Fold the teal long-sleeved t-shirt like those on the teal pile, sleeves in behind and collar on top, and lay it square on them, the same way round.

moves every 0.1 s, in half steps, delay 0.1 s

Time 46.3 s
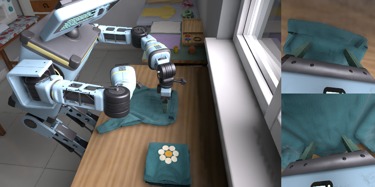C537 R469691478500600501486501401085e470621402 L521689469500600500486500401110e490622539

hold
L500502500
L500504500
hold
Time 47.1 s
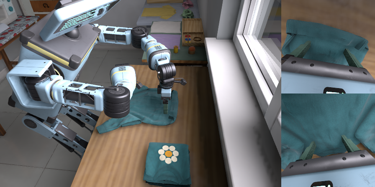C537 R469691478500600500486500401085e470621402 L523691470500600499486499401110e490623538

L522502495
L527502495
L529504496
L529504496
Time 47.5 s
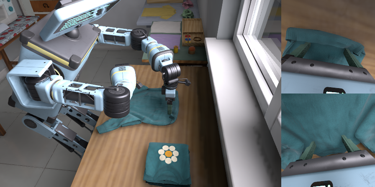C537 R469691478500600500486500401085e470621402 L529691469500600499486499401110e489624533

L529502496
L529502496501500498500
L529502496500500496500
L529502496499500493500
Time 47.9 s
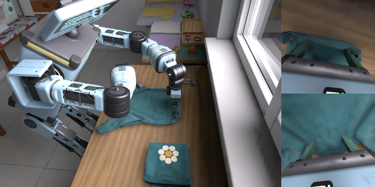C537 R469691478500600501486501401085e470621402 L535692468501600500486500401110e487625528

L530502497499500493500
L529502494498500490500
L531502495499500488500
L530502497499500488500
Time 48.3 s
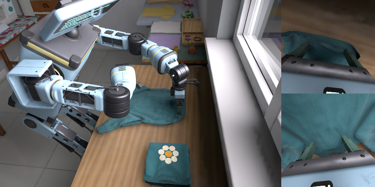C537 R469691478500600500486500401085e470621402 L541692467508600499486500401110e486626524

L529502496499500488500
L529500496499500488500
L527500495498500490500
L524500496498498490500
